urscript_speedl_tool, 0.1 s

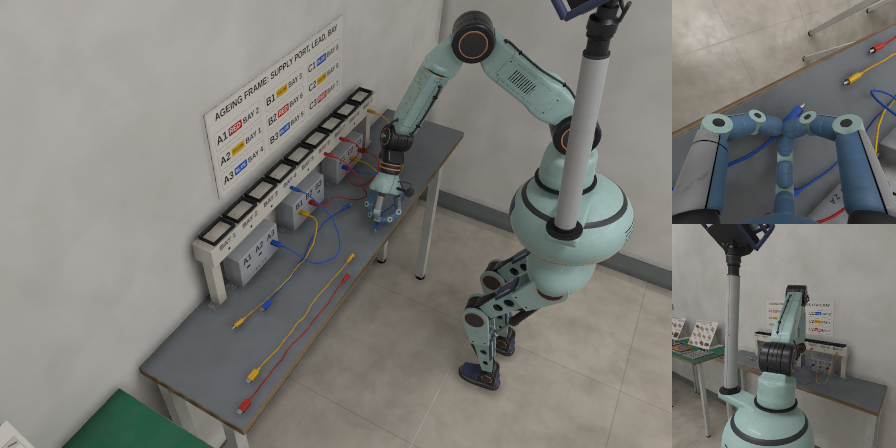R 126 1150 1216, -19 85 -49, -96 -27 -10, 1, tips 0 -10 132, 6 3 129, -8 6 132. Base. Camera 1178, 0 69 72, 100 0 0

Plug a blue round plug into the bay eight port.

speedl(in_tool([0.035, -0.022, -0.058, 0.00, 0.00, 0.00]), a=5)
rq_move(254)
set_thumb([0.000, 0.011, -0.009])
set_index([-0.013, -0.002, -0.009])
set_middle([0.021, 0.000, -0.008])
set_base([0.000, 0.000, 0.00])
